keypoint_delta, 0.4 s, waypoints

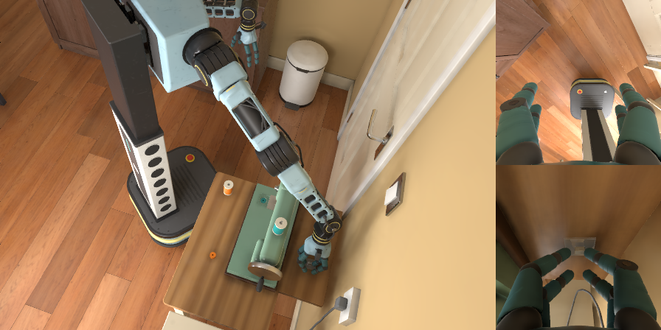R 315 1282 364, -9 92 -39, 98 0 -22, 18, tips 19 -18 131, 19 16 130, -19 14 130, -19 -15 130. L 85 1189 1240, 0 100 0, 55 0 -84, 112, tips 19 66 131, 19 -66 131, -19 -66 131, -19 66 131. Base. Camera 1308, 7 86 50, 100 -8 0

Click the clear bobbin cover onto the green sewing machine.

R501485502515500497486500504t500506499i500495499m500497499r500504499 L500500500501500500501500500 B500500500
